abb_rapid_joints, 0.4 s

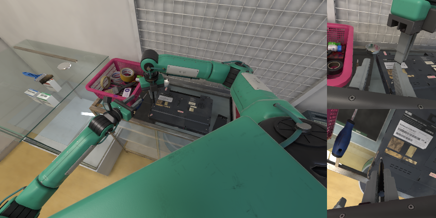R joints 64 41 -68 108 -107 99 72, 548 -187 136, 0 0 -100, -17 -99 0, 9. L joints 34 26 -61 111 -152 23 14, 552 -93 153, 49 -85 -17, -86 -50 0, 40. Torso joints 812. Camera 121 -34 643, 52 -26 -81, -45 -89 0
T_ROB_R: MoveAbsJ [64.2,41.3,-68.5,108.4,-107.3,99.3,71.6], vmax, fine, tool0;
T_ROB_R: g_MoveTo 8.9;
T_ROB_L: MoveAbsJ [33.8,26.1,-60.7,110.8,-151.7,23.2,14.3], vmax, fine, tool0;
T_ROB_L: g_MoveTo 39.6;
Set_torso [812.1];

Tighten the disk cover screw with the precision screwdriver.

T_ROB_R: MoveAbsJ [67.4,42.1,-72.7,108.5,-105.5,96.7,20.8], vmax, fine, tool0;
T_ROB_R: g_MoveTo 0.0;
